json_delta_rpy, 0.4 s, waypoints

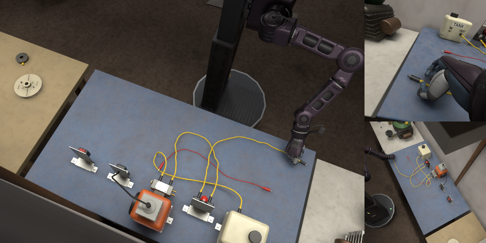R 384 -512 14, 45 -10 -89, -22 -98 0, 9, tips 15 24 90, 15 55 91, 6 36 62, -8 34 55, -18 33 50. Base. Camera 43 -1055 1197, -14 39 -91, 92 39 2

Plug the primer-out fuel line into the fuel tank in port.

{"arm": {"position": {"x": 3.5, "y": -0.6, "z": -16.1}, "rotation": {"roll": 0.0, "pitch": -0.1, "yaw": 0.0}, "thumb": {"thumb_x": 0.0, "thumb_y": -0.1, "thumb_z": 0.0}, "index": {"index_x": -0.7, "index_y": 0.5, "index_z": 0.0}, "middle": {"middle_x": 0.0, "middle_y": 0.0, "middle_z": 0.1}, "ring": {"ring_x": -0.1, "ring_y": 0.0, "ring_z": -0.5}, "little": {"little_x": 0.6, "little_y": 0.1, "little_z": -0.6}}, "base": {"forward": -0.2, "left": -0.2, "turn_left": 0.0}}
